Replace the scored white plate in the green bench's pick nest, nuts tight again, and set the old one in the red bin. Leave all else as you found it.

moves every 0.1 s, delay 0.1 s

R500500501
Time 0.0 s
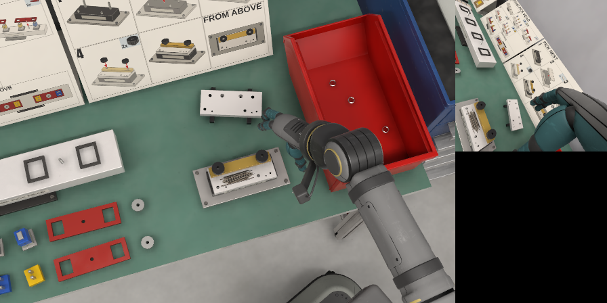C572 R528748335500600500438500578080t513490603i520589604m505590605e578705245

hold
Ri501500500
Rm501500500
Ri502500500m502500500
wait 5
B501503495
B503511483
B505522467
B508532452
B510539441
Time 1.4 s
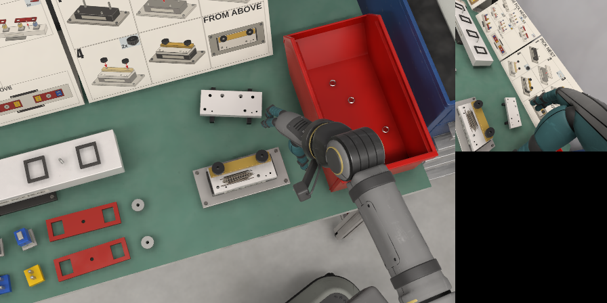C572 R529748336500600500442500581080t513490603i520589604m505590605e574705243

B512544434
B512545432
B511542435
B510537442
B508530454
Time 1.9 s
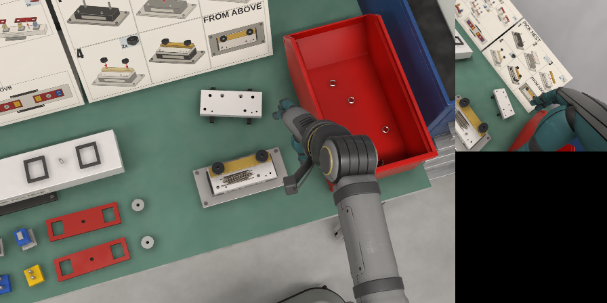C572 R532748338500600500463500593080t513490603i520589604m505590605e554705237

B505520469
B502509486
hold
hold
hold
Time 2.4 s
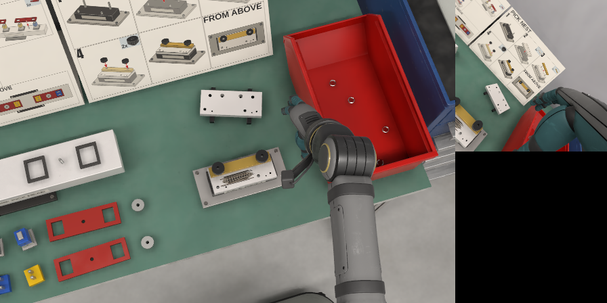C572 R535748339500600500472500596080t513490603i520589604m505590605e546705237

hold
hold
hold
hold
R500499501e500504500
Re500508501
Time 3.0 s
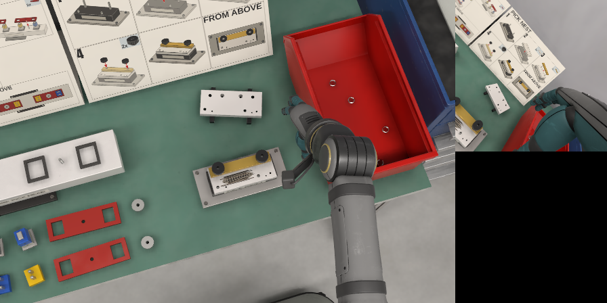C572 R534748339500600500472500596080t513490603i520589604m505590605e546706237

Re500514501
Re500518502
Re500521502
Re499522503
Re499523504
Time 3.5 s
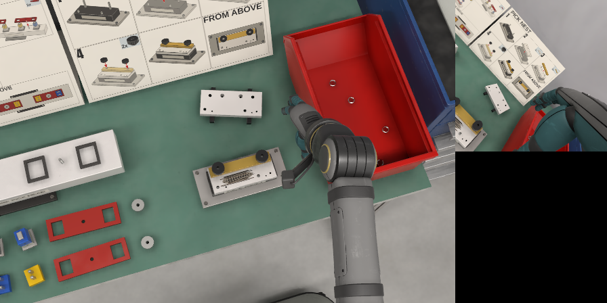C572 R534748339500600500472500596080t513490603i520589604m505590605e546713238

Re499522504
Re500520504
R500500500e500516503
R500501500e500511502
hold
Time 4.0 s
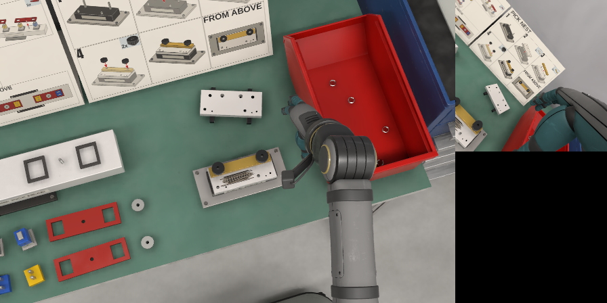C572 R534748339500600500472500596080t513490603i520589604m505590605e546721239

hold
R501500501
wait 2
R496515503500508500500t500504501i500492501m500495500
R491530506500516500500t500510501i500487501m500489500
R485545508500523500500t500511501i500486501m500488500
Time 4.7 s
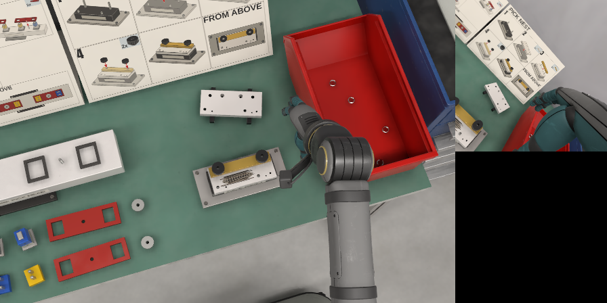C572 R534751339500600500477500597080t513491604i520585605m505587605e546722239

R483553509500527500500t500513500i500489500m500488500
R482557509500530500500t500511500i500496500m500488500
R482558509501532500500t500505500i500496500m500495500
R483552509501536500500t500505500i500497500m500495500
R485543507501541500500t500513499i500493500m500495499
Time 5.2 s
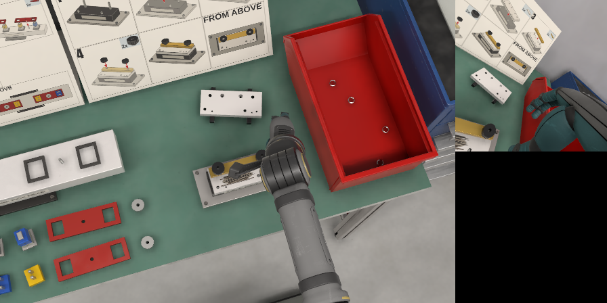C572 R526775343500600499521501598052t513507605i520572606m505571605e544722241

R490531506500547500500t500502500i500499500m500498500
R494520504501552500500t501511499i500494499m500493499
R497511503501554500500t500496500i500501499m500501500
R498506502501555500500i500501500
R499503501500555500500
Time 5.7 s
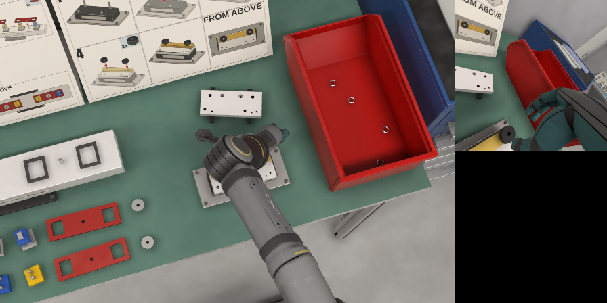C572 R522786345500600500582501558039t513514604i520566605m505566605e539725257

R500502501500556500500
R501501500500554499500
R501501500500552499500
R500501500500545500500
R500500500500536500500
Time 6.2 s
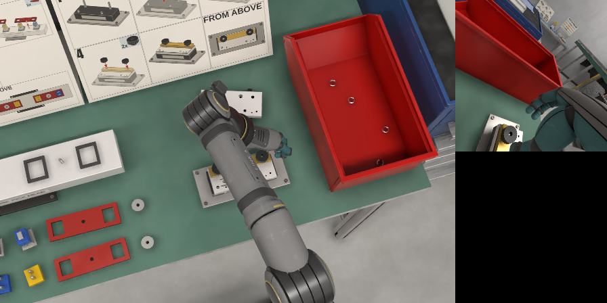C572 R522786345500600501598500478046t513510604i520569605m505569605e531736276

R501500500499522500500
R501500500499510500500
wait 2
R501499500500500500500
R501502500500501500500t500503500i500497500m500498500
R501513500500508500500t500506500i500495500m500496500
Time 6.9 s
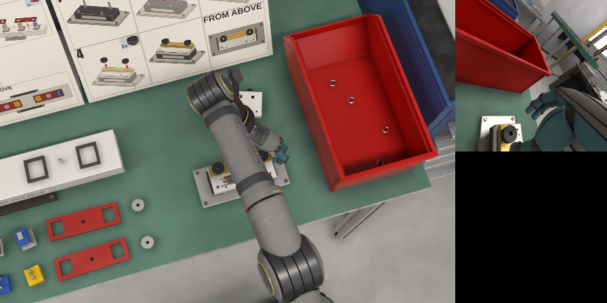C572 R522787345500600500589500454046t513510604i520569605m505569605e529743283

R501525500500514500500m500496500
R501530501500515500500i500495500m500496500
R501526501500511500500t500504500i500495500m500496500
R501517500i500495500m500496500
Rt500504500i500495500m500496500
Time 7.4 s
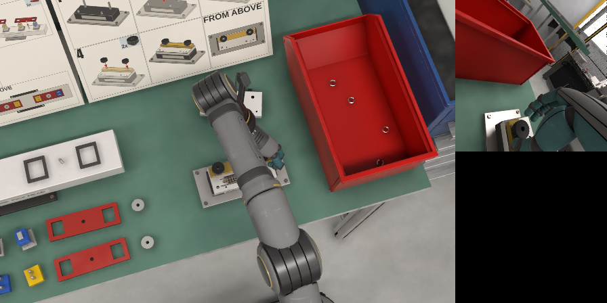C572 R522797345500600500580500439032t513517604i520561605m505563605e529746286

Rt500504500i500495500m500496500
Rt500504500i500494500m500496500
Rt500504500i500494500m500496500
Rt500504500i500494500m500496500
Rt500499500i500500499m500496500
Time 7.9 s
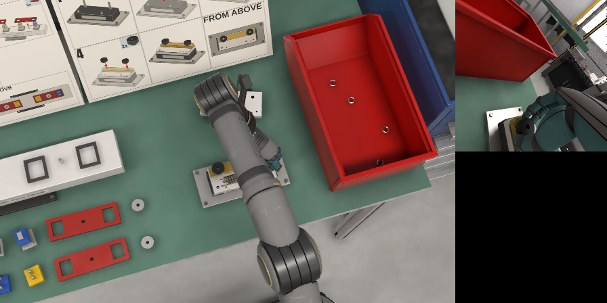C572 R522798345500600500579500439023t513521604i520555606m505558605e529746286

Ri500500499m500496500
Rt500502500i500496499m500501500
Rt501512497i499491498m500496498
Rt502520494i498487497m500493497
R500500501500496500500t502520494m500491497
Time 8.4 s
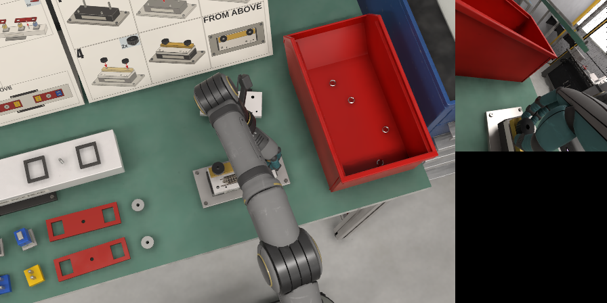C572 R523798345500600500579500439019t513522604i521553606m505555605e529746286

R500499501500478500500i498488496
R500499500500456500500
R500499500500441500500t502519494e513463463
R500499500500435500500t502522492i497487495m499490496
R500499501500434500500t503525491i497486495
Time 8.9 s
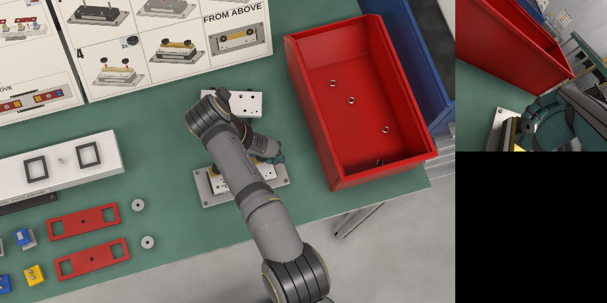C572 R522798345500600500599500487018t513523604i521552606m505554605e530738279

R500499500500434500500t503526490i497485495m499489495
R500499500500434500500
R500499500500434500500
R501499500500435500500
R501500500500437501500
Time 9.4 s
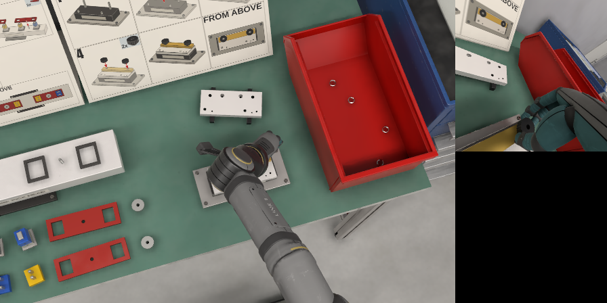C572 R522798345500600499563501578017t513523604i521552606m504553604e539726259

R501500500500444501500
R501499500501452501500
R501499500501457500500
R502499501500459500500i496484494
R502500501500459501500
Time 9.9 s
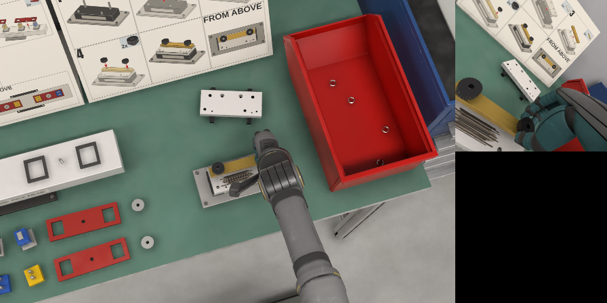C572 R522798345501600500481501598017t514524604i521553606m504554604e544723248

R502500501500458501500
R501499501500452501500
R501499502499444501500t500524491i498482493m501490496
R501499502499438502500
R501499502499435502500
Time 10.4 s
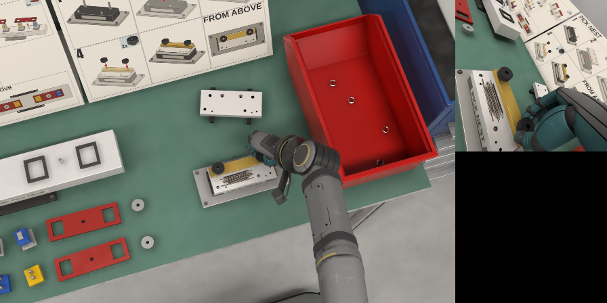C572 R522798345502600500424502565017t515524604i520554606m505554605e546724255

R501499501499434502500
R501499501499434501500
R501499501499434501500
R501499501499434501500
R501500501499434500500
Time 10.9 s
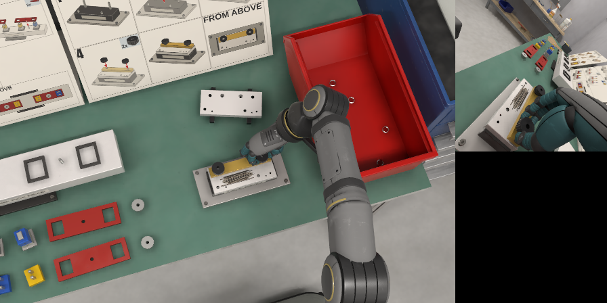C572 R522797345501600501405501470017t513524604i521553606m505554605e552735277

R501500501499434500500
R501500501499448500500
R501499501499470500500
hold
hold
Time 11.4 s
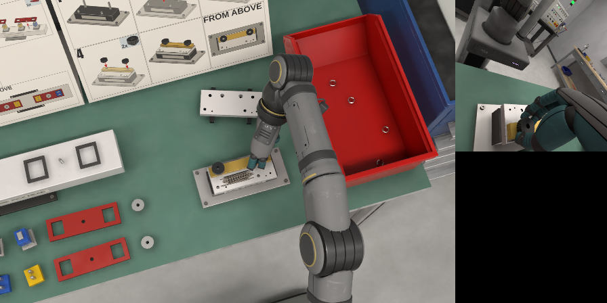C572 R522797345500600501452500412017t513524604i522553606m505554605e547751293

hold
R492500498499512500500t501517494i497488496m500492497
R484500496499523500500t500505499i499496499m500498499
R479500496499531500500t500499500i500501500m500501500
R478499498499533501500i500503500m500504501
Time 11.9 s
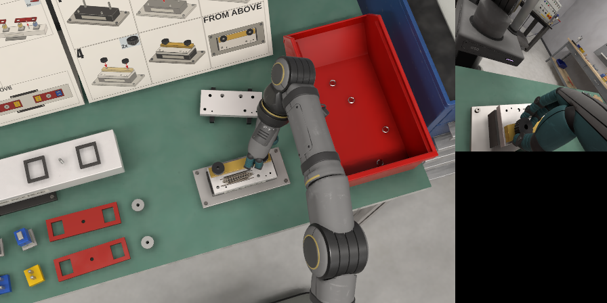C572 R521798345500600501439501420020t514518605i521551605m506552604e547749291

R482499497499533501500t499505499i500505500m500505501
R488499496499534501500t502504499i500504500m500504500
R492499495499534500500t503500499i500508500m500507500
R497499495499534500500
R501499495499534501500t506498500i499505500m500504501
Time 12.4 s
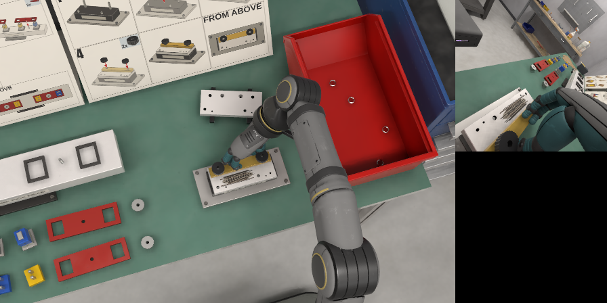C572 R513798344501600500409501459028t508518604i521559606m506560605e549739282

R505499496500534501500t508497501
R508499498500535501500t509495502
R511500501499535501500t509491502
R513500505499535501500t506488502
R514500508499534501500t502488502
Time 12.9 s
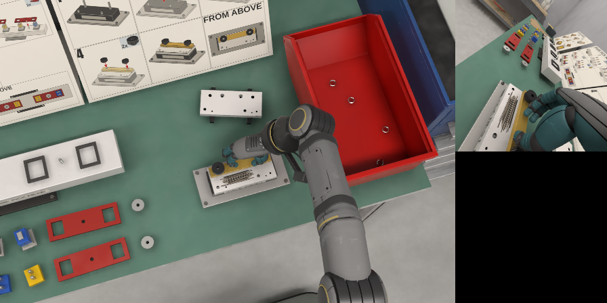C572 R515797342501600501400501509027t518522604i520562606m506562606e549730269

R513500512499534501500t498489501
R511499513500533501500t496494500
R510499515500533500500t495497500
R508499516500533500500t495501500
R506499516500533500500t495503500
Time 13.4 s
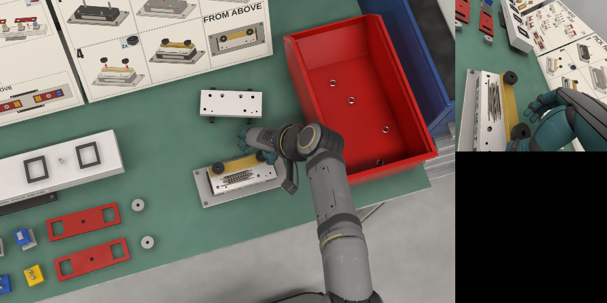C572 R520797348500600500418500557040t516509605i520562606m506562606e548726262

R503500515500533500500t496505499
R501499513501533500500t497507499
R499500511500533500500t499507499
R497499508500532500500t501507499
R495500505500532500500t503506500
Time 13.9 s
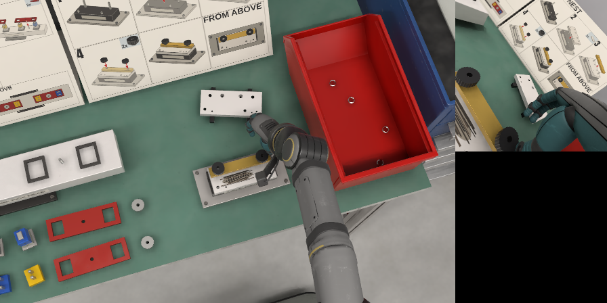C572 R522797354500600499456501590035t509514604i520562606m506562606e545725258

R494500501501533500500t505505500
R494500497501533500500t507503500
R496500493500533500500t508500501
R499501491500533499500t508495502
R503501489500534499500t505492502
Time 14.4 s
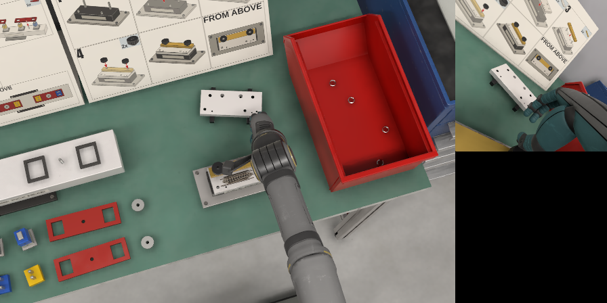C572 R520797353499600499505501600024t513525603i520562606m506562606e541724256

R507501488500534499500t502490502
R511499488500534499500t500491501
R514500489500533499500t497492501
R516500490500533499500t495493500
R517500491500533500500t493496500
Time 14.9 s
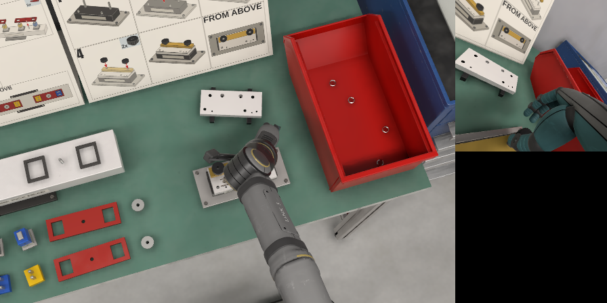C572 R523797348500600500553500585035t520514605i520562606m506562606e538725255

R517500493500533500500t492500499
R516500496500533500500t491504499
R515500499500533499500t493508499
R513500501499533499500t496510499
R509500503499533500500t500511500
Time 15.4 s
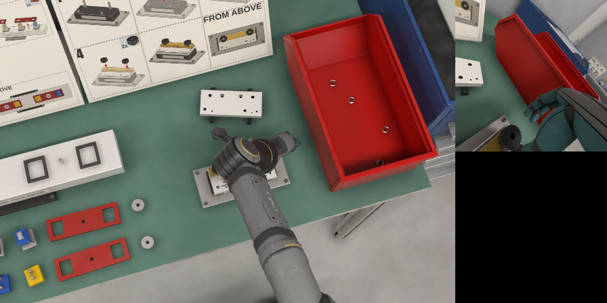C572 R530797346500600500590500543040t507509604i520562606m506562606e533727261

R505500505500533500500t503511500
R501500506500533500500t506509500
R497501505500533500500t509506500
R493501503499533501500t509501501
R490502501499533501500t508497501
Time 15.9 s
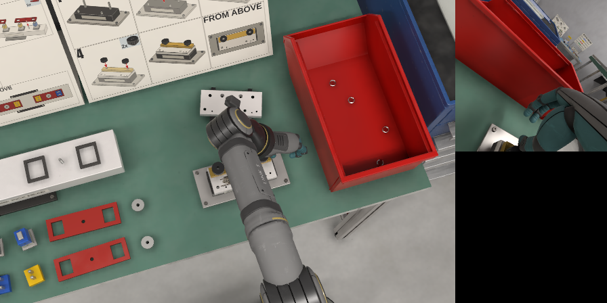C572 R532797347501600501600499499025t509524603i520562606m506562606e528733270

R489502498500533501500t506494502
R487502495500533500500t503492501
R487501491500533500500t500491501
R487500491499531500500t498492501
R487499496499521501500t495493501
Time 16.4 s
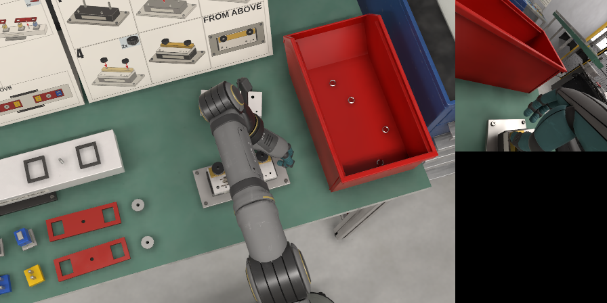C572 R527797345501600501587500450030t520519604i520562606m506562606e524742280

R487499502t493495500
Rt493498500
R497500503t497502500
R500500501500500500500t499503500
R500500500
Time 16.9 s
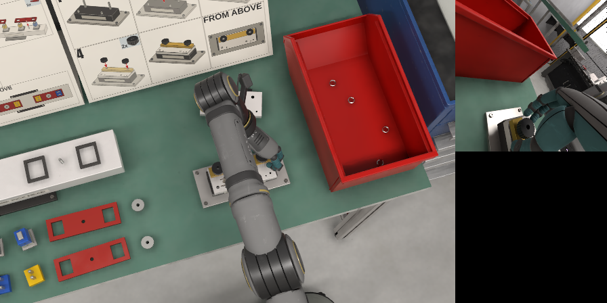C572 R523797345500600500579500439035t512514605i520562606m506562606e522747284

hold
R501500499t500501500
R504499492
R506499484
R508499481
R508499484
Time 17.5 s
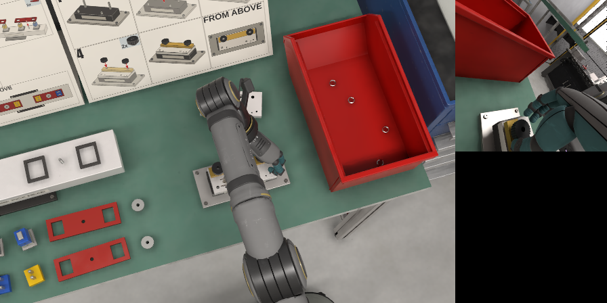C572 R524797341500600500579500439038t513511605i520562606m506562606e523742280

R511499489t500506499
R514500494t501509499
R515500500t503510499
R516499505t505510499
R512499510t506507499
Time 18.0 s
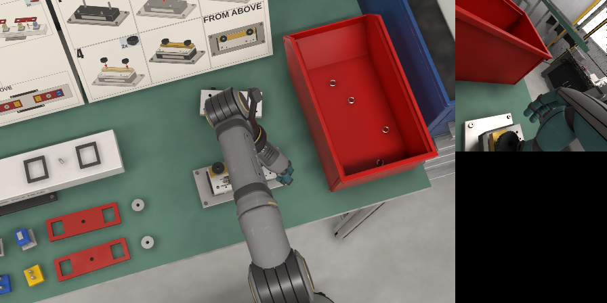C572 R528797338500600500579500439033t507516604i520562606m506562606e525739277

R510499514t509506500
R503500515t510501501
R497501514t507496501
R492501510t504494501
R489500506t501493501
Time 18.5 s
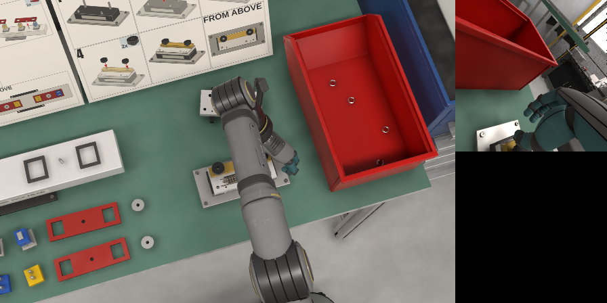C572 R530797343500600500579500439025t517524603i520562606m506562606e525742281

R487500500t498493501
R487500497t496493501
R486500500t494493501
R486499503t491494501
R490499504t490497500
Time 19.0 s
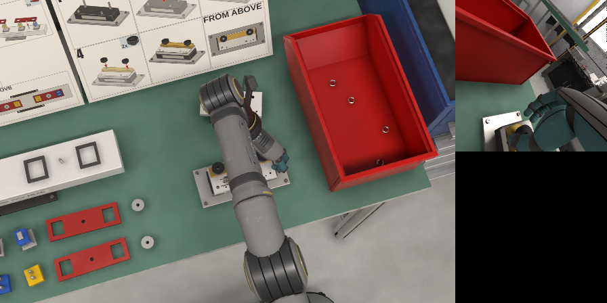C572 R524797344500600500579500439034t518515605i520562606m506562606e523745283

Rt495501500
R500500501t499502500
Rt501503500
hold
hold
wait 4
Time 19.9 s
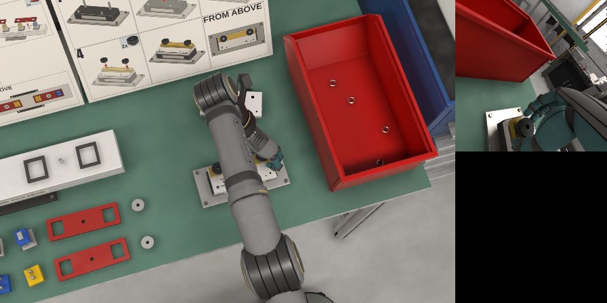C572 R522797345500600500579500439033t512516605i520562606m506562606e522747284

R504500492
R507500484
R509500481
R509499484
R511499489t500507499
R514499494t501509499
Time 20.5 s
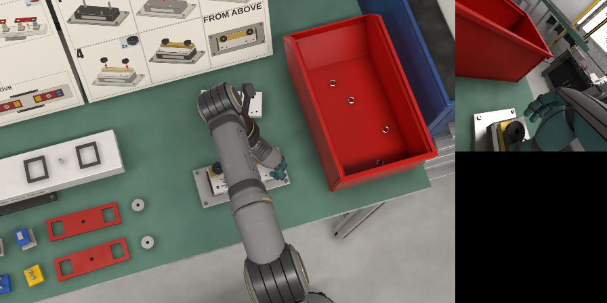C572 R524797340500600500579500439039t511510605i520562606m506562606e523741279

R516499500t503510499
R516499505t505510499
R513500510t507507500
R509500514t510504500
R503500515t509499501
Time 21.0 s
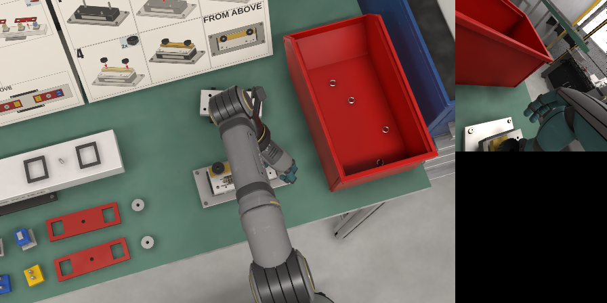C572 R530797339500600500579500439027t508522603i520562606m506562606e525739278

R496501513t505496501
R492500510t502494501
R489500506t500494501
R488500501t498494501
R487500497t496494501
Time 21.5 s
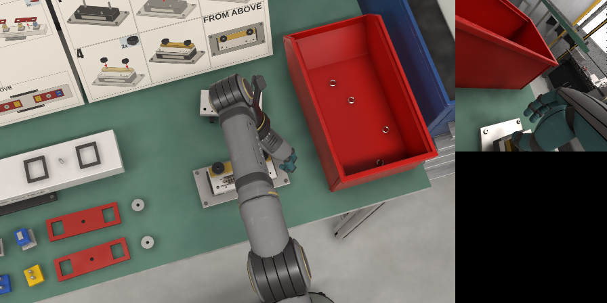C572 R528797344500600500579500439028t518521604i520562606m506562606e524744282

R486500499t494494501
R486499503t491495500
R490499504t490498500
Rt495500499
Rt500502500
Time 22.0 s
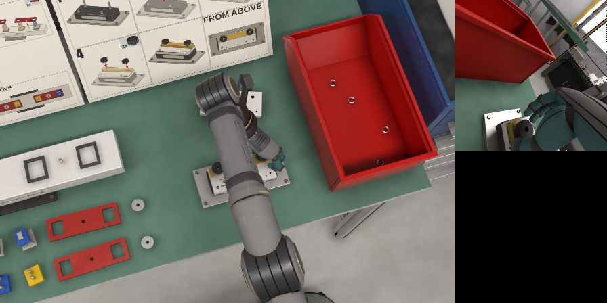C572 R523796345500600500579500439035t513514605i520562606m506562606e522747284

hold
R501500500
Rt501503500i500496500m500496500
R501500500500499500500t500506500i500494500m500494500
R500500500500498500500
R500499500500497500500t500506500i500494500m500494500
R500499500500496500500t500505500i500494500m500494500
